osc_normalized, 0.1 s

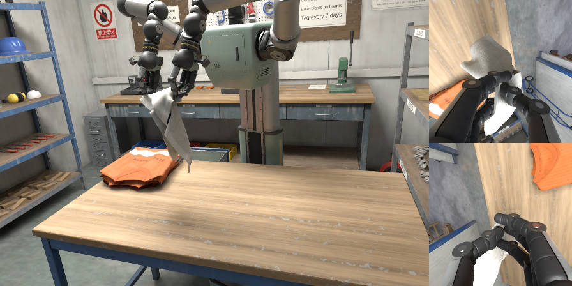R 518 -99 1240, 40 7 -91, -88 -25 -40, 0, tips 0 -3 142, 23 0 143, 0 14 149, -23 -1 143. L 527 86 1246, 39 -10 -91, 92 1 39, 0, tips 0 8 144, 23 7 143, 0 -10 149, -23 4 145. Base. Camera 1296 900 1449, -71 -62 -33, -63 77 -8

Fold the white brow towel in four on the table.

[-0.044, 0.011, 0.050, -0.006, 0.002, 0.005, 1.00, 0.000, 0.000, 0.000, 0.000, 0.000, 0.000, 0.000, 0.000, 0.000, 0.000, 0.000, 0.000, -0.051, 0.005, 0.047, 0.001, 0.007, 0.004, 1.00, 0.000, 0.000, 0.000, 0.000, 0.000, 0.000, 0.000, 0.000, 0.000, 0.000, 0.000, 0.000, 0.000, 0.000, 0.000]
